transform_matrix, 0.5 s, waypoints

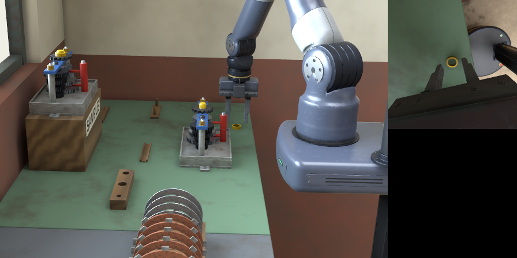R 260 -310 33, 0 0 -100, -100 1 0, 41. Camera 368 1437 669, 1 -93 -36, -100 -2 2
matrix: -0.010 -1.000 0.003 0.260 -1.000 0.009 -0.004 -0.310 0.004 -0.003 -1.000 0.033; gripper: 0.041

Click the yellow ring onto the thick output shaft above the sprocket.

matrix: -0.010 -1.000 0.004 0.260 -1.000 0.010 -0.005 -0.310 0.005 -0.004 -1.000 0.014; gripper: 0.035
